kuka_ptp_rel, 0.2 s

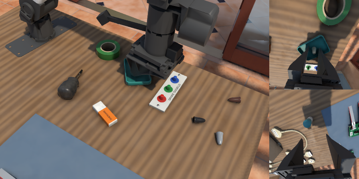R joints 1 28 70 85 91 4, 399 -296 121, -6 -2 -100, 5 100 -2, 75. L joints -11 21 104 57 90 -7, 352 362 16, -4 0 -100, -8 100 0, 32. Camera 623 9 448, -40 52 -75, 76 64 3

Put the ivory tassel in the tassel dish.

L: PTP_REL {A1 0.00, A2 -0.54, A3 -1.29, A4 3.00, A5 0.00, A6 0.00}
